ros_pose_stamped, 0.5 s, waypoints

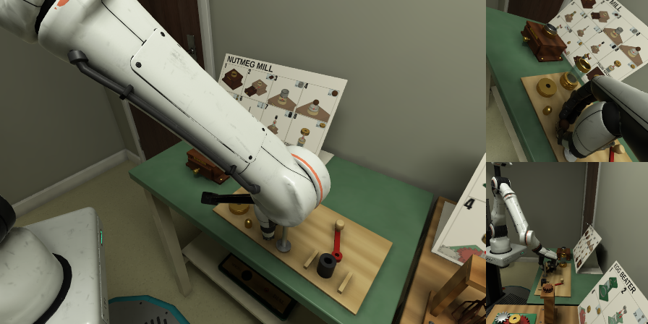R 540 -41 27, 0 0 -100, 56 83 0, 18, tips 22 49 174, 33 87 176, 9 90 176, -14 57 89, -30 57 79. Base. Camera 330 -362 513, 33 72 -61, 90 -43 -2
pose: {position: {x: 0.5400, y: -0.0415, z: 0.0271}, orientation: {x: -0.291, y: -0.957, z: -0.002, w: 0.001}}
gripper: {position: 0.0185}
thumb: {thumb_x: 0.0221, thumb_y: 0.0487, thumb_z: 0.1739}
index: {index_x: 0.0330, index_y: 0.0874, index_z: 0.1763}
middle: {middle_x: 0.0088, middle_y: 0.0896, middle_z: 0.1756}
ring: {ring_x: -0.0139, ring_y: 0.0570, ring_z: 0.0887}
little: {little_x: -0.0298, little_y: 0.0566, little_z: 0.0792}
base: {forward: 0.0000, left: 0.0000, turn_left: 0.000}

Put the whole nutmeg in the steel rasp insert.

pose: {position: {x: 0.5396, y: -0.0416, z: 0.0297}, orientation: {x: -0.291, y: -0.957, z: -0.002, w: 0.001}}
gripper: {position: 0.0211}
thumb: {thumb_x: 0.0221, thumb_y: 0.0458, thumb_z: 0.1753}
index: {index_x: 0.0328, index_y: 0.0869, index_z: 0.1773}
middle: {middle_x: 0.0088, middle_y: 0.0887, middle_z: 0.1769}
ring: {ring_x: -0.0139, ring_y: 0.0579, ring_z: 0.0833}
little: {little_x: -0.0297, little_y: 0.0579, little_z: 0.0749}
base: {forward: 0.0000, left: -0.0002, turn_left: 0.000}
